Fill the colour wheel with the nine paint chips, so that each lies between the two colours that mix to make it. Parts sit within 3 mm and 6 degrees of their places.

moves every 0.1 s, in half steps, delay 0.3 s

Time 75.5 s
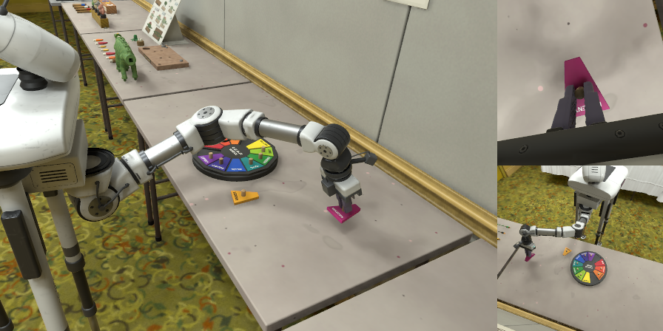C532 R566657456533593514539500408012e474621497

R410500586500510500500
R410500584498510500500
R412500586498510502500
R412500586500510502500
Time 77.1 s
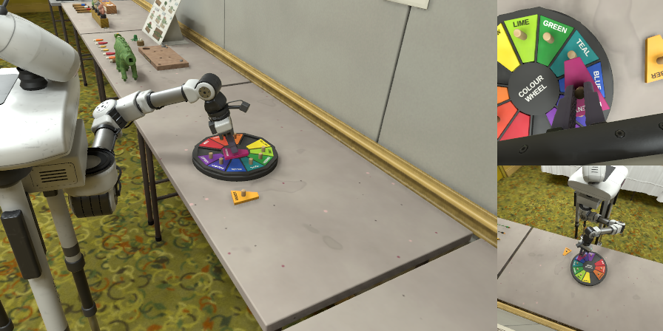C532 R490657527536593504512500401012e387639539

R449526548500508500500e465540490
R467536532500508502500
R486532516500506502500
R494518505
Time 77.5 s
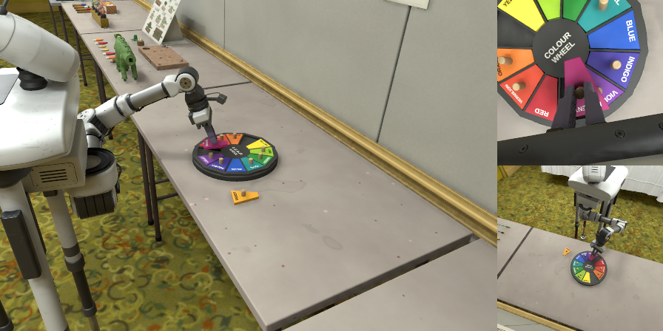C532 R472658543536593502504500400012e372647535

hold
hold
R502500500
hold
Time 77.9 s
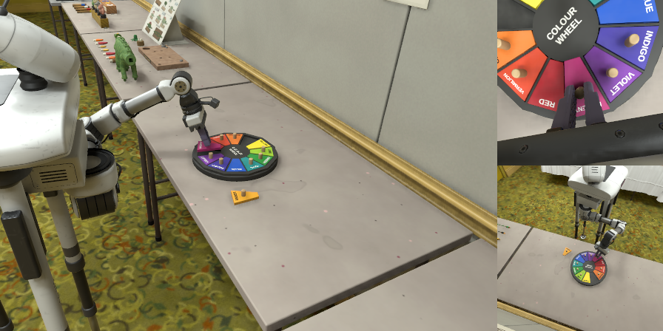C532 R468664548535594500500500400012e369653534

R500502500
R500506500
R500510500500502498500
R500514500
R500516500
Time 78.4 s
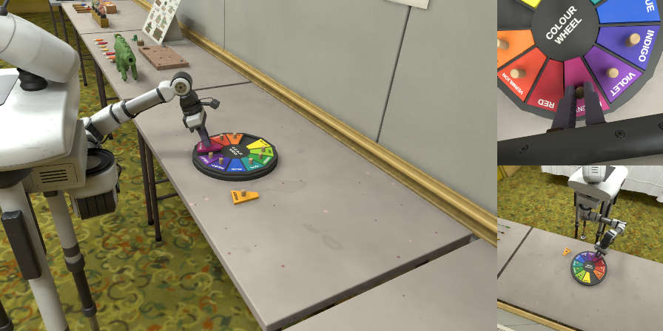C532 R468665548535594500500500400012e369653534

R500516500
R500514500
R500510500
hold
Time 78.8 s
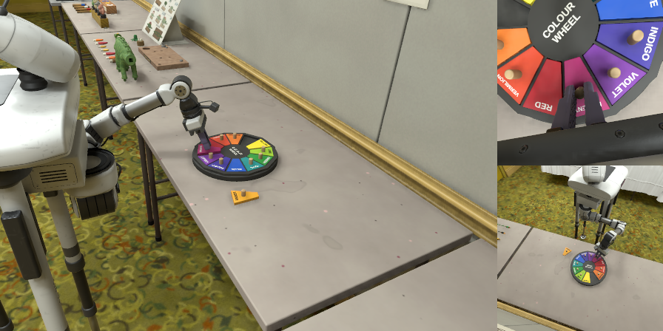C532 R468668548536593500499500400012e368655534

hold
R500500500500500500519
hold
hold
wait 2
